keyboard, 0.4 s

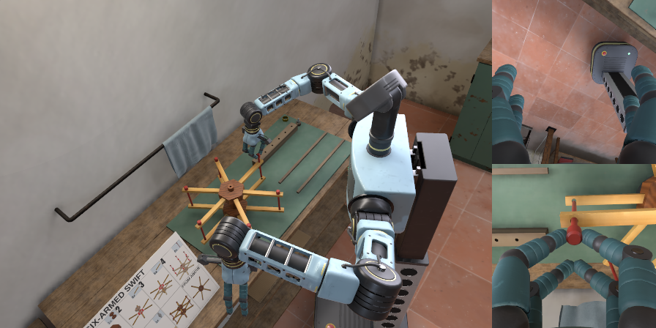R -97 1182 1165, -3 100 3, -64 0 -77, 11, tips 19 -13 131, 19 14 130, -19 6 129, -19 -6 128. L -115 921 447, 0 100 0, 17 0 99, 112, tips 19 66 131, 19 -66 131, -19 -66 131, -19 66 131. Base. Camera 1404, -8 73 68, 99 11 0

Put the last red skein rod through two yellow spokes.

R> f18 x11
